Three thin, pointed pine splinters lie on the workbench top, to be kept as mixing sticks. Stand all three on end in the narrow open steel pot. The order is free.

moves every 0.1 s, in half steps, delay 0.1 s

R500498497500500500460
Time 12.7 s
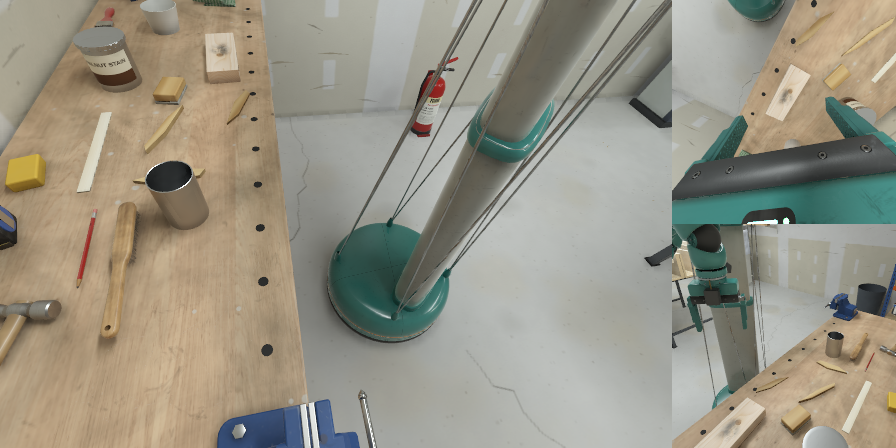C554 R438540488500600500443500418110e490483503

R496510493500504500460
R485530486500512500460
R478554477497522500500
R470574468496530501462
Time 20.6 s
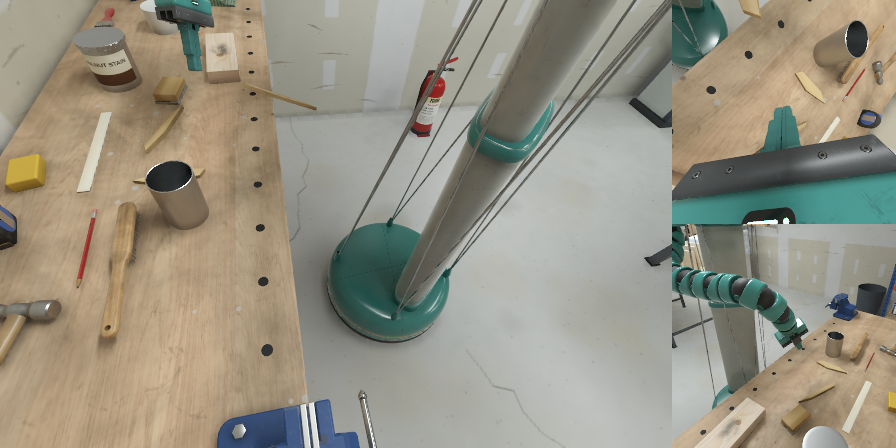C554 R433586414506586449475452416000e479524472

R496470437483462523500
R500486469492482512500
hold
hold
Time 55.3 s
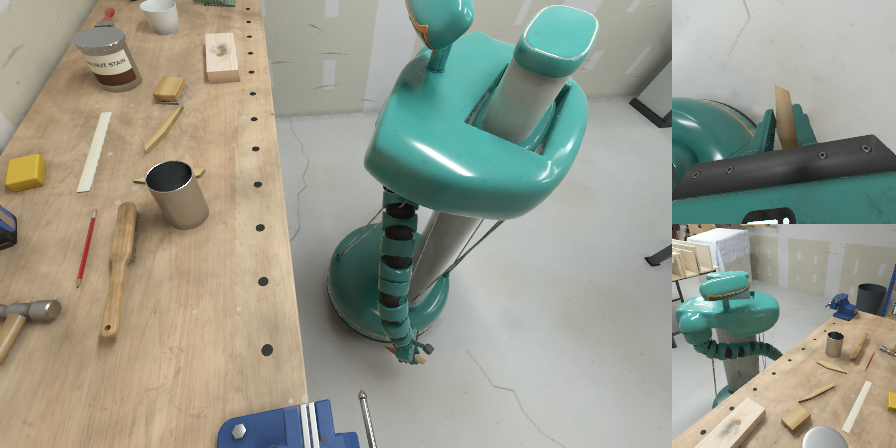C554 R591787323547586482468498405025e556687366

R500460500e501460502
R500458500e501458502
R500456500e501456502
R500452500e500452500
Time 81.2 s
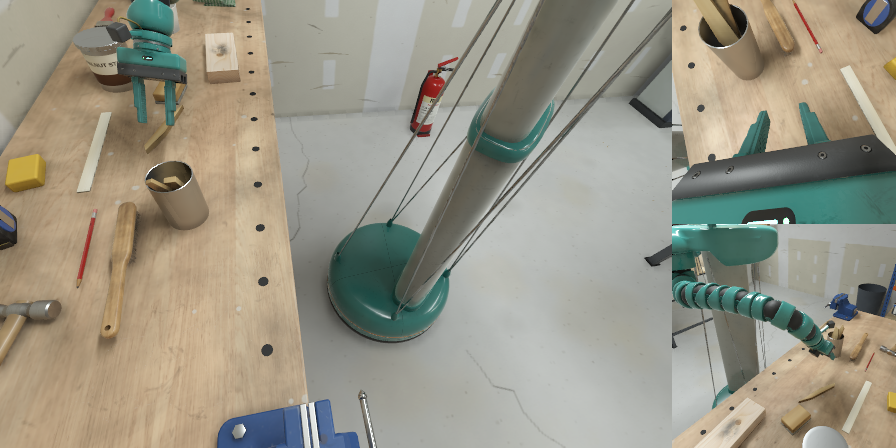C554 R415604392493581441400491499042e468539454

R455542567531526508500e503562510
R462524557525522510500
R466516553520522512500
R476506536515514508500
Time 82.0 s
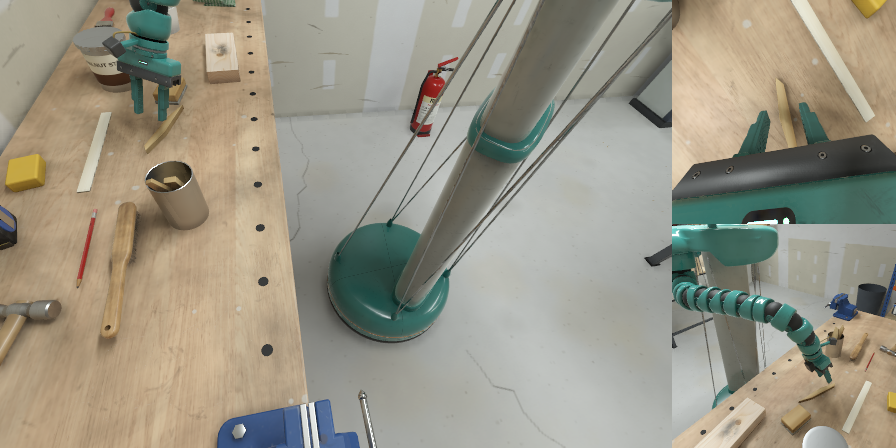C554 R403613409476591467403481517042e468543453

hold
hold
hold
R502498499
R500506497500500500496
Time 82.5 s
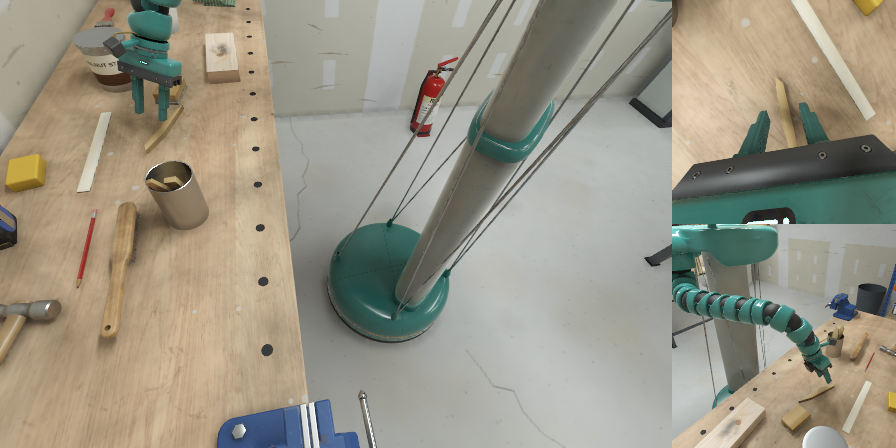C554 R403613410476591467403481518042e469547454

R499518493499500498500
R497530490
R495540491500500497500
R496544493500500497500
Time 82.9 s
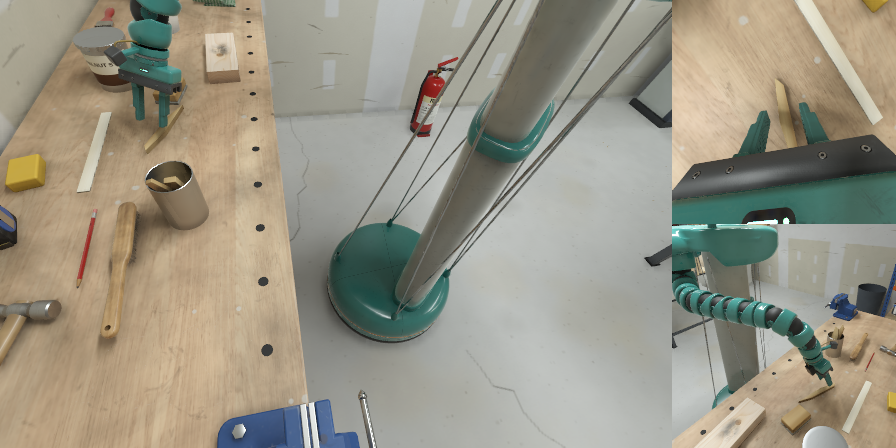C554 R402617408477591466403482518042e468549452

R499538493500500497500
R500528497
R502516499500502500500
R501508502
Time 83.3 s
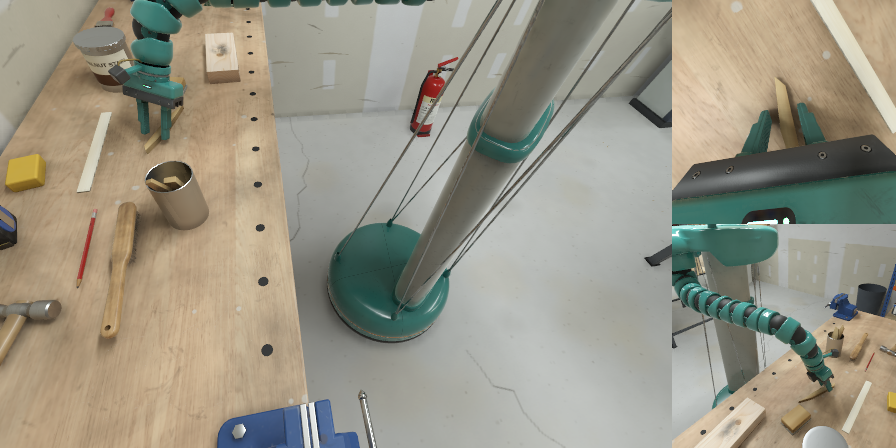C554 R401625407479592466403484518038e466555448

hold
R502498499
R502496499500500500496
hold
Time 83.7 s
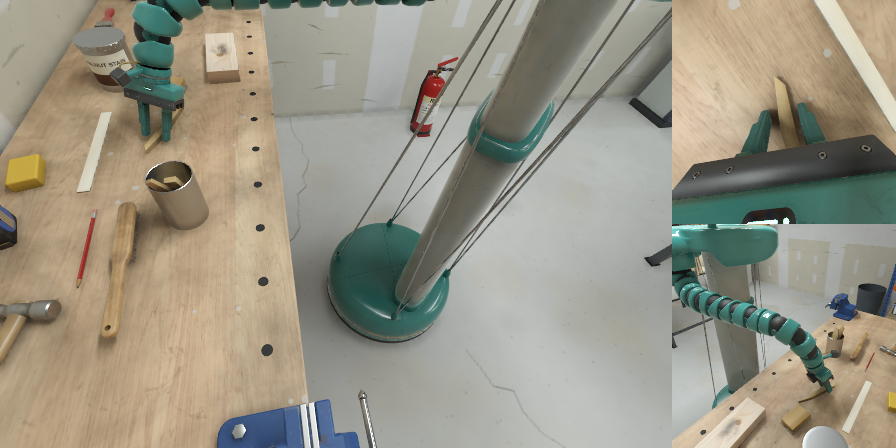C554 R401626407479592466403484518034e466556448

R502498499500500500496
hold
R503498500500500500496
hold
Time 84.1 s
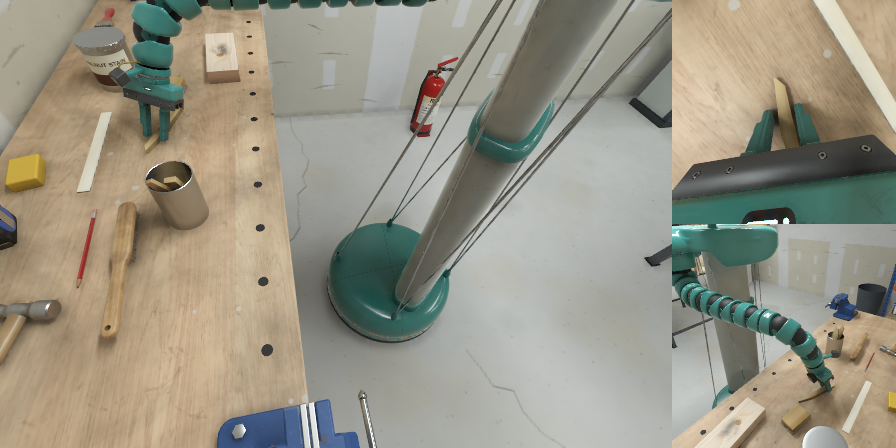C554 R401626407479592466403485518026e466556447

R503498500500500500496
hold
R503498500500500500496
R503498500
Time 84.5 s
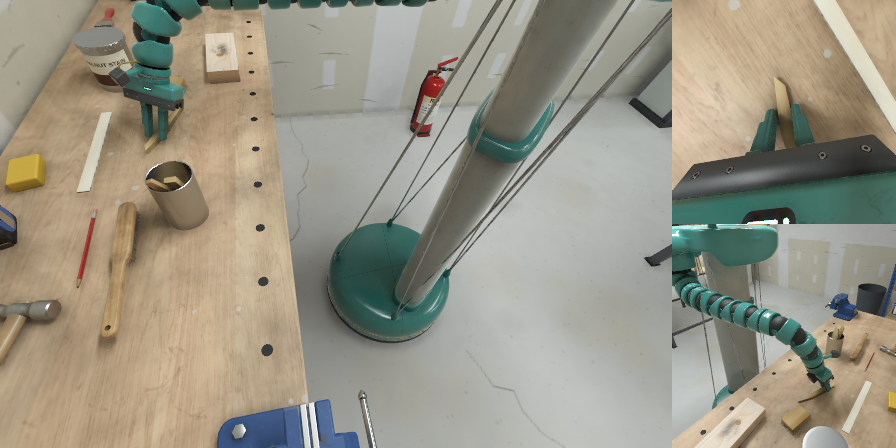C554 R401626407479592466403485518019e466556447

R503498500498500501496
hold
R503500500500500500496
R503500497500500500505
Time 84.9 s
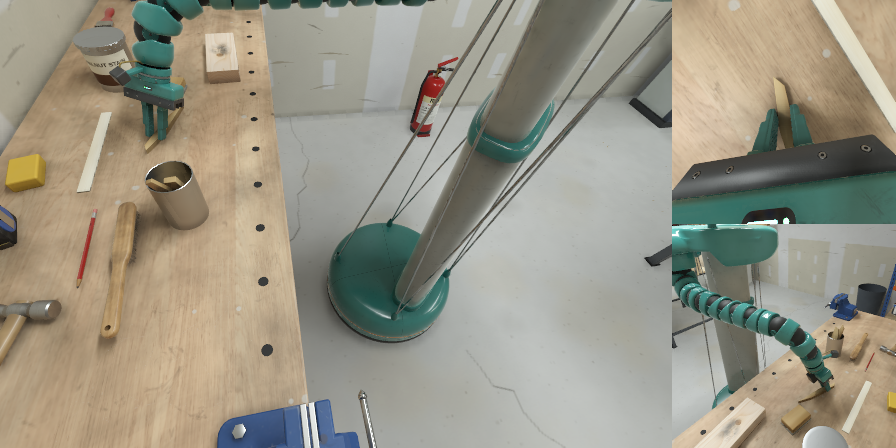C554 R401626407479591465403485519019e466556448

hold
hold
R505480488492498499500
R509458471483494499500
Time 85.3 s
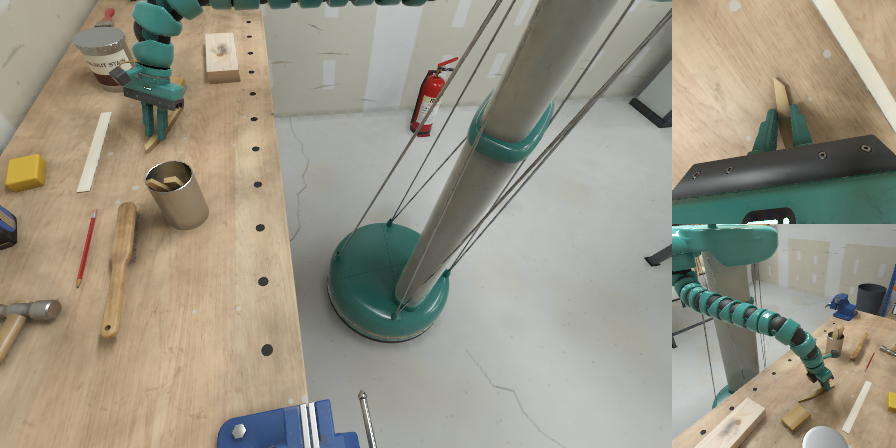C554 R401626407479591465403485518018e466556448

R513434454472492498500
R520422443463490497500
R524408432456488498500
R528402426453486498500
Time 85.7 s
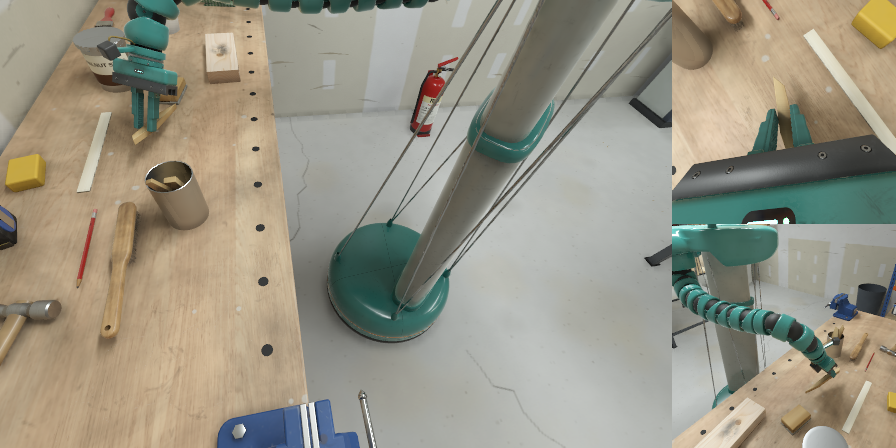C554 R404611396483582445402490515018e467557452

R530398424452486499500
R534400423452486502500
R537402421452488502500
R539402419450488503500
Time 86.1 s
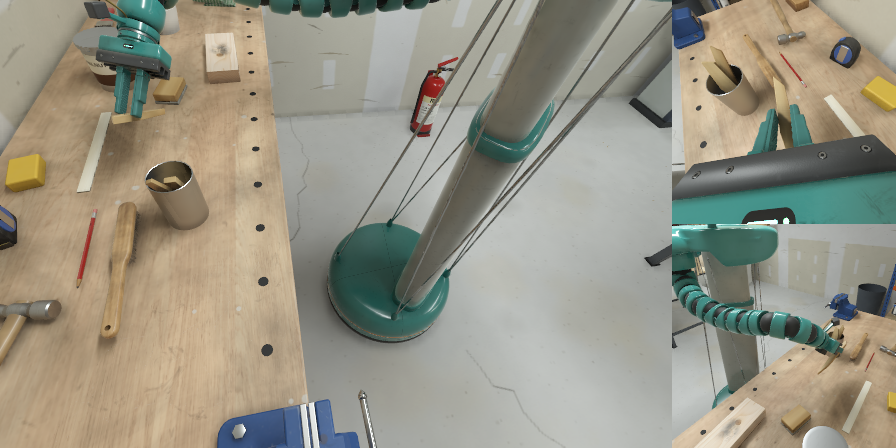C554 R409593382489562422401493509018e467559455

R545408420450488503500
R549414419449490505500
R553420418447492503500
R556424418447492503500
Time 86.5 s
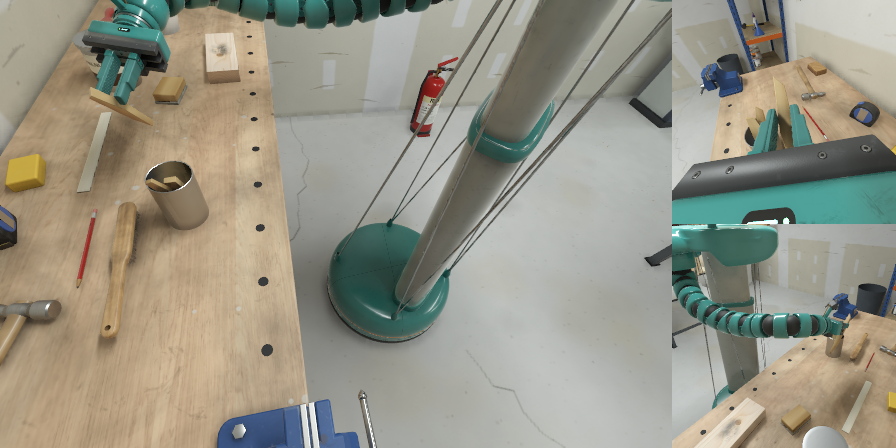C554 R419571363495526404400492503018e470564452

R557440425451494505500
R553460436456496504500
R545480448463496503500
R540498461472496501500
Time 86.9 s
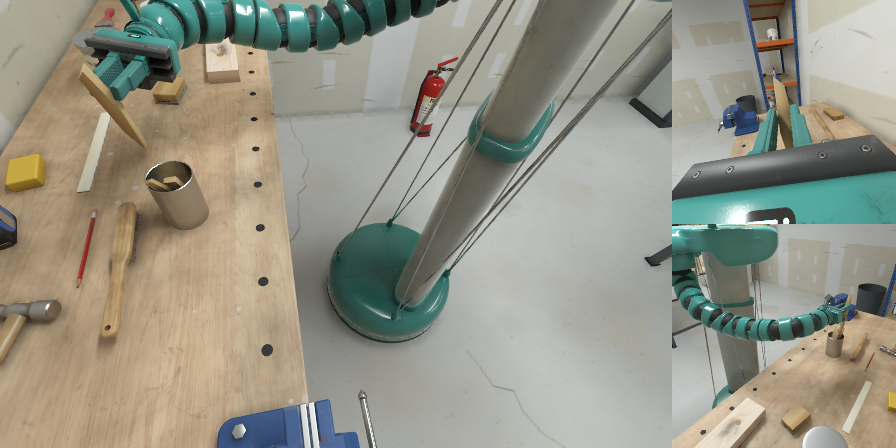C554 R430560349499493400401490501018e476575443

R529506475482498500500
R520506486489500499500
R508504493494500500500
R503502497
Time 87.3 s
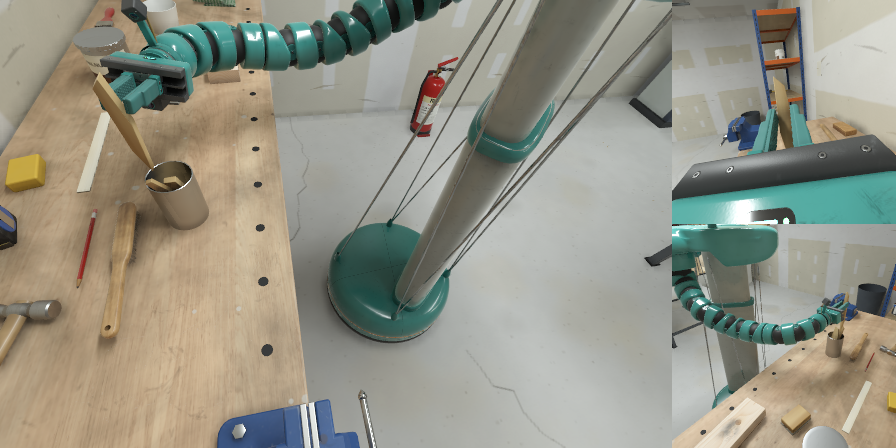C554 R435561344501480402401490501018e480583438

hold
hold
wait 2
R501518504500500500508
R499540508
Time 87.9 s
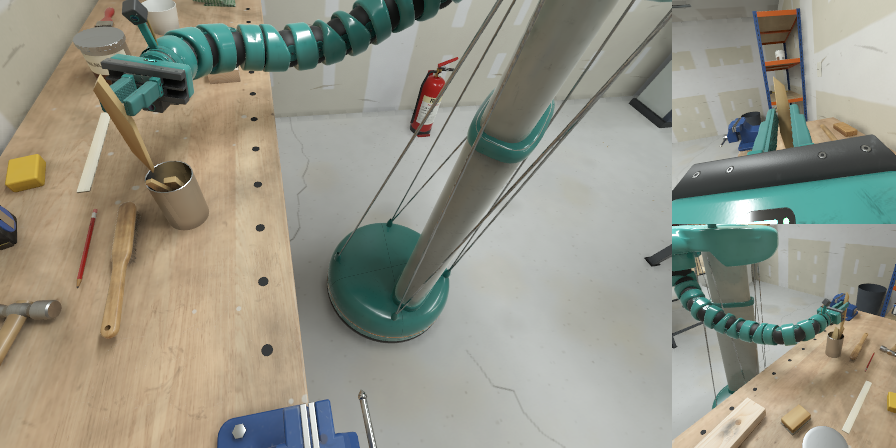C554 R435561344501480402401490501018e480583437

R496562511
R495574512
R493582514
R496580514
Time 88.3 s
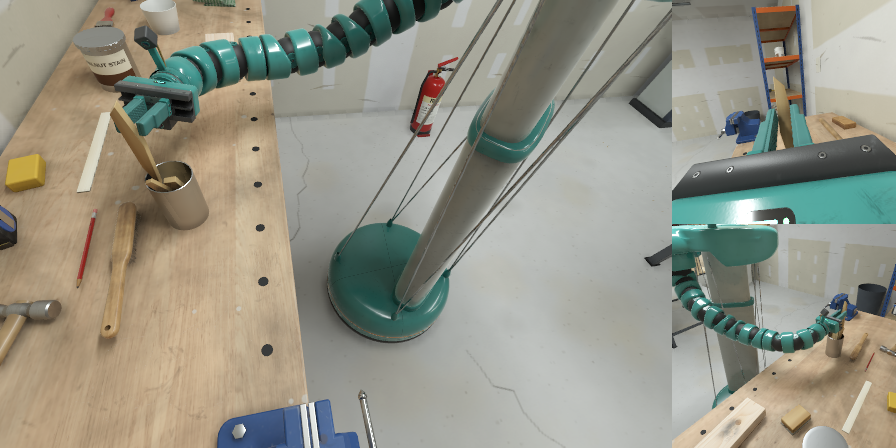C554 R434571345501480402401490501019e480589439

R495568512
R495554510
R497534505
R500520503
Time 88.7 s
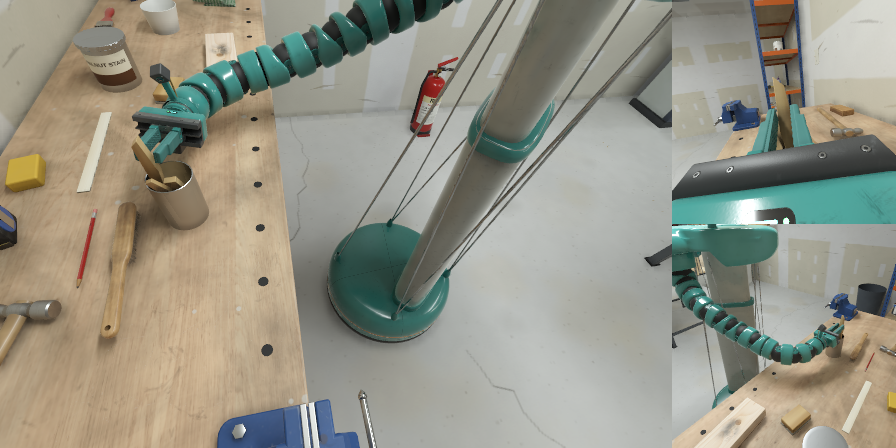C554 R432588349500480402400490501019e478592441

R501510502
hold
hold
R503498500
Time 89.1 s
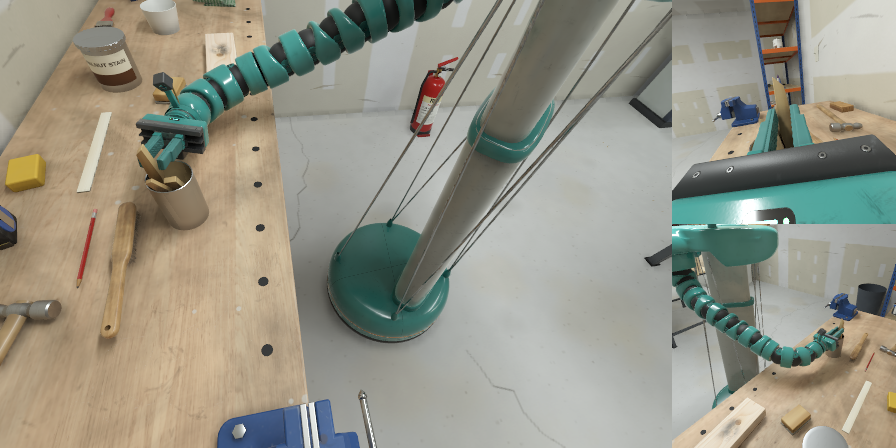C554 R432591349501480402401490501019e477591441

R503498500500500500513
hold
hold
hold
hold
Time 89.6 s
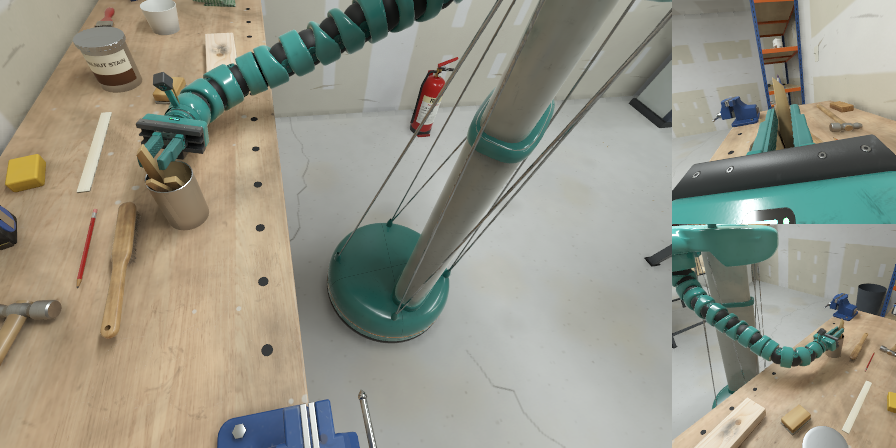C554 R432591349501480402400490501030e477591441

hold
R503500503
R503498519
R501496538
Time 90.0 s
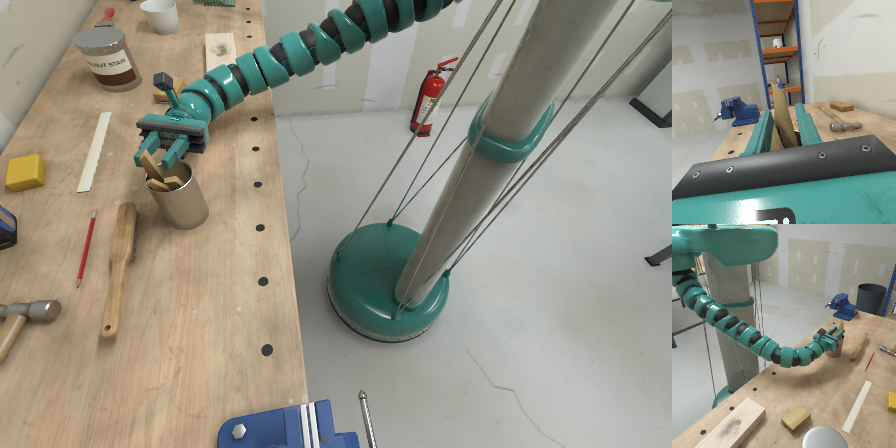C554 R432591349501480402400490501032e477591441

R501482560
R500468571498500501538e521536546
R503462566
R503462553
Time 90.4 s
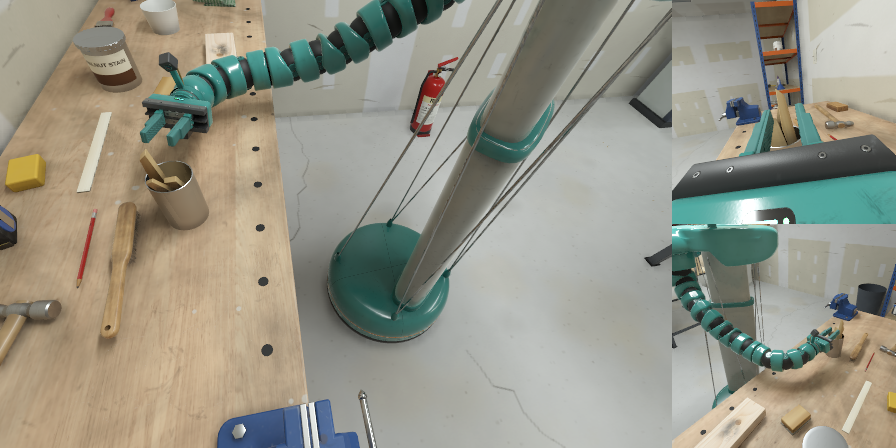C554 R432587362501480402401490502032e481598449

R501470538
R501480526
R503490510
hold
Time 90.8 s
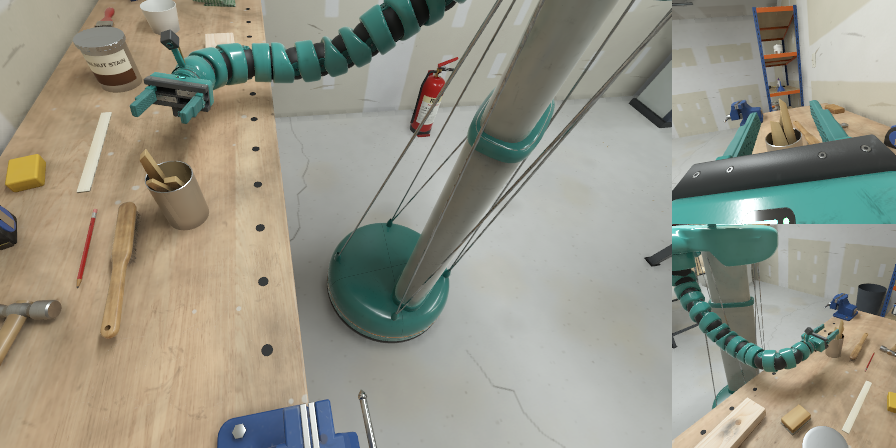C554 R432582370500480402401490502070e482600454

R503498500
R503498500
hold
hold
hold
